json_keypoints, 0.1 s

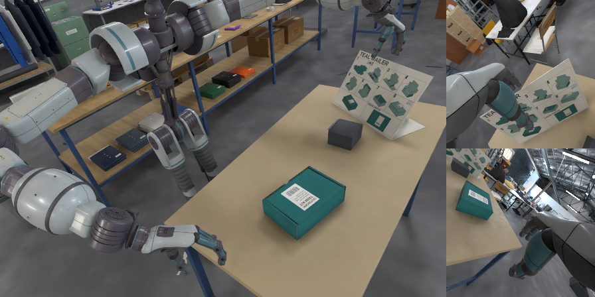R 636 -464 991, 36 14 -92, 64 68 35, 86, tips 21 5 154, 30 111 155, 5 111 155. L 661 706 1128, -10 -15 -98, -50 -85 18, 96, tips 22 -1 156, 30 -117 155, 6 -118 155. Base. Camera 1049 -662 1673, -61 52 -60, 73 67 -17
{"right": {"points": [592.6, -480.7, 1102.2, 601.7, -500.6, 972.8, 669.6, -428.1, 1009.9], "thumb": [21.2, 4.6, 153.5], "index": [30.0, 110.9, 155.1], "middle": [5.4, 111.2, 154.8]}, "left": {"points": [672.7, 724.6, 1246.3, 632.3, 656.8, 1138.8, 690.2, 755.4, 1117.8], "thumb": [22.0, -0.8, 155.6], "index": [29.8, -117.2, 154.9], "middle": [6.0, -117.7, 154.5]}, "base": [0.0, 0.0, 0.000]}

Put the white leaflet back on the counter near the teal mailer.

{"right": {"points": [592.8, -480.8, 1102.1, 602.0, -500.6, 972.7, 669.9, -428.1, 1009.9], "thumb": [21.2, 5.1, 153.5], "index": [29.9, 111.1, 155.1], "middle": [5.4, 111.1, 154.9]}, "left": {"points": [693.5, 761.0, 1248.6, 656.4, 698.5, 1139.5, 709.1, 788.3, 1121.3], "thumb": [21.4, -2.7, 153.5], "index": [29.8, -106.6, 154.9], "middle": [6.0, -106.7, 154.5]}}
